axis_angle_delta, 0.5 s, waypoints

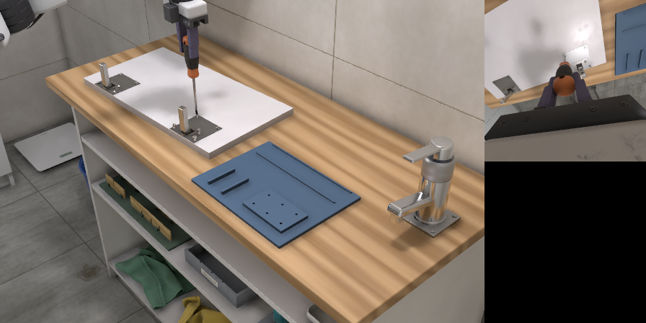R 797 308 198, 0 0 -100, 26 -97 0, 31. Camera 481 -944 778, 27 78 -57, 94 -35 -4

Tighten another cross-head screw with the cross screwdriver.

position: 0.1 -0.2 0.4; rotation: 0.00 0.00 1.00 27.1; gripper: 2.2
